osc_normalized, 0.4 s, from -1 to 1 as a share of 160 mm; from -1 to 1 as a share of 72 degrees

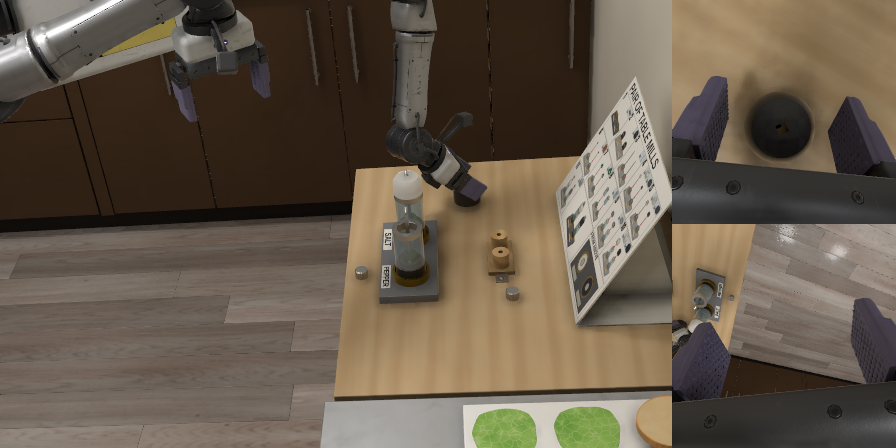R 524 34 1463, 0 0 -100, 0 -100 0, 94. L 134 633 891, 13 69 -71, 98 -19 0, 78. Base. Camera 1762 -337 2127, -76 31 -57, 44 89 -11

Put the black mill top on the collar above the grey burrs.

[0.000, 0.000, 0.000, 0.000, 0.000, 0.000, -1.00, 0.001, -0.007, -0.103, 0.000, 0.000, 0.000, -0.66, 0.000, 0.000, 0.000]
